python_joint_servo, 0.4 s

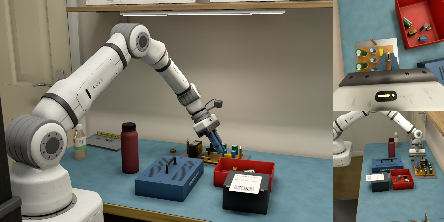R joints 15 53 78 -43 52 -71, 674 -292 59, -5 -55 -84, -100 9 -1, 12. Torso joints 479. Base. Camera -681 -627 546, 90 36 -24, 37 -93 -2
arm.servo_j([0.265, 0.927, 1.356, -0.759, 0.901, -1.241])
arm.gripper.move(0.012)
torso.move(0.479)
base.move(0.000, 0.000, 0.000)

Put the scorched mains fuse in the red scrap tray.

arm.servo_j([0.275, 0.969, 1.345, -0.780, 0.874, -1.219])
